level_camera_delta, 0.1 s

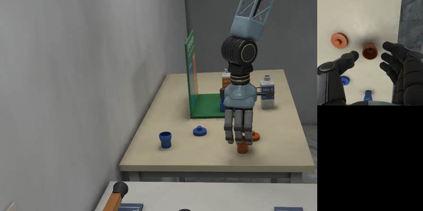R 214 594 1221, 1 100 2, -34 3 -94, 57, tips 0 -41 176, 30 39 178, 0 39 178, -30 39 178. Base. Camera 1465, -4 36 93, 99 10 0

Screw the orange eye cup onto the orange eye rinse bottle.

R501515501502500500497t500501500i500499500m500499500r500498500 B500500500
